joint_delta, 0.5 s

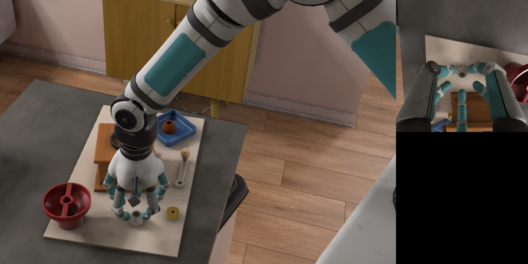R joints -16 43 105 0 32 29, 559 148 69, 0 0 -100, 98 -22 0, 48, tips 0 -32 147, 31 -10 147, 19 26 146, -19 26 146, -30 -10 147. Torso joints 863. Camera 68 660 868, 43 -63 -65, -78 -62 7

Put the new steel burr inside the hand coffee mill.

R501511495500494499499t500500500i500500500m500500500r500500500l500500500
